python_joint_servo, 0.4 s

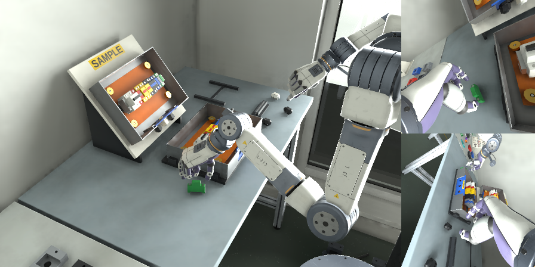R joints 64 65 -100 128 32 -21 -5, 427 -121 138, 51 12 -85, 4 99 16, 17, tips 15 24 124, 15 69 126, 7 43 74, -10 41 66, -22 39 59. L joints -5 13 5 119 -9 -84 37, 451 352 64, 0 0 -100, -78 -63 0, 35, tips 15 -12 124, 15 -82 125, 6 -44 74, -10 -40 66, -21 -39 60. Torso joints 779. Base. Camera -140 972 837, 55 -60 -59, -73 -68 0
right.servo_j([1.119, 1.131, -1.741, 2.240, 0.565, -0.360, -0.093])
right.gripper.move(0.017)
right.move_thumb(0.015, 0.024, 0.124)
right.move_index(0.015, 0.069, 0.126)
right.move_middle(0.007, 0.043, 0.074)
right.move_ring(-0.010, 0.041, 0.066)
right.move_little(-0.022, 0.039, 0.059)
left.servo_j([-0.091, 0.221, 0.093, 2.070, -0.158, -1.472, 0.644])
left.gripper.move(0.035)
left.move_thumb(0.015, -0.012, 0.124)
left.move_index(0.015, -0.082, 0.125)
left.move_middle(0.006, -0.044, 0.074)
left.move_ring(-0.010, -0.040, 0.066)
left.move_little(-0.021, -0.039, 0.060)
torso.move(0.779)
base.move(0.000, 0.000, 0.000)

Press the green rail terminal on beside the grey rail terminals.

right.move_middle(0.007, 0.043, 0.073)
right.move_little(-0.021, 0.039, 0.059)
left.servo_j([-0.110, 0.212, 0.089, 2.026, -0.170, -1.411, 0.658])
left.gripper.move(0.014)
left.move_thumb(0.015, -0.027, 0.124)
left.move_index(0.015, -0.067, 0.125)
left.move_middle(0.006, -0.043, 0.074)
